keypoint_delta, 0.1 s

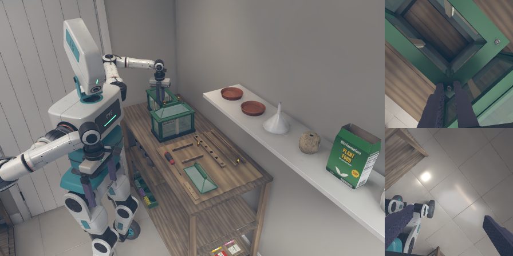R -332 817 797, 0 100 0, -32 0 -95, 128. L -212 986 1773, -2 100 -1, 99 1 -14, 18. Base. Camera 1159, 0 56 83, 100 0 0

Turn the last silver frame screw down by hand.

R500500500 L501500500481500511518500489
